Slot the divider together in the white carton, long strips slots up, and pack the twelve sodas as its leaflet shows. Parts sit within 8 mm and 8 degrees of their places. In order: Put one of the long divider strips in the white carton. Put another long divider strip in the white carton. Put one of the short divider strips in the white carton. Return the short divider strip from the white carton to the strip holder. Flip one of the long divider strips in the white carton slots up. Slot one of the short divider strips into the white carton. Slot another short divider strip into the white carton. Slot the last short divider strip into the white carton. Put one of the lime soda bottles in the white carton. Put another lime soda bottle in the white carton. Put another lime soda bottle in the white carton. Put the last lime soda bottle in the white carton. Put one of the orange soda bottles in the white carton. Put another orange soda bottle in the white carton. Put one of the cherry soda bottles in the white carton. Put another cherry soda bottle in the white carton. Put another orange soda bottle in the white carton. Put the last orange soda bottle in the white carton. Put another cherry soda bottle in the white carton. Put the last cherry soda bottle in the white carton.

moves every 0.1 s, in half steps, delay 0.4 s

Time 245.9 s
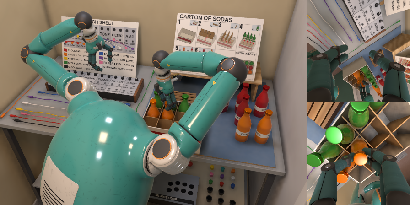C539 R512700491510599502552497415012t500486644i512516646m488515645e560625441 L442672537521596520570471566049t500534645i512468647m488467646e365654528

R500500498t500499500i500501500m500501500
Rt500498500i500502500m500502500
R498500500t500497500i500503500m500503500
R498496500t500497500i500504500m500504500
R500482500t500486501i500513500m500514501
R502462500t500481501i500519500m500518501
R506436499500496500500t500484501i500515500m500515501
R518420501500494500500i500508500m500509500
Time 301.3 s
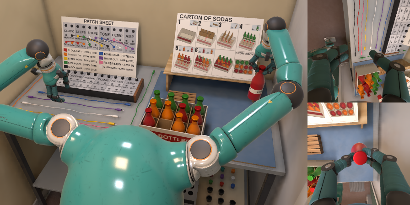C539 R606668510507597525597499476013t500486644i512515646m488516645e603638426 L407672482508596527528471592049t500534645i512468647m488467646e344654437

R400472466e489474494
R400472466e486474501
R400472466498500502500e482476507
R402472466e479476513
R402470466e475472516
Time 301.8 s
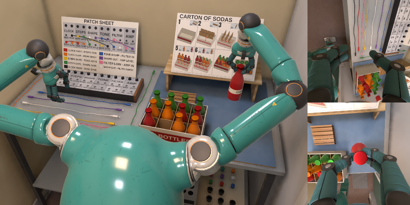C539 R582661501508596525597499476013t500486644i512515646m488516645e602633421 L407672483508596527528471592049t500534645i512468647m488467646e344654437

R401470464e471468517
R400472466500500500500e466466520
R402472466e460464521
R402472466e455462522
R401472464498500500500e449460523
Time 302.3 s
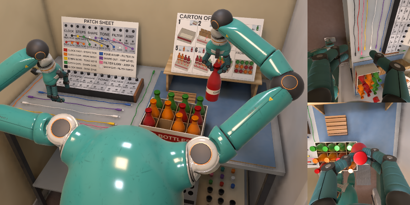C539 R552653490508597525597499476013t500486644i512515646m488516645e596625425 L407672483508596527528471592049t500534645i512468647m488467646e344654437

R401472464e445460521
R400478466e442462520
R402490466e443468522
R416524471e457492535
R435560478
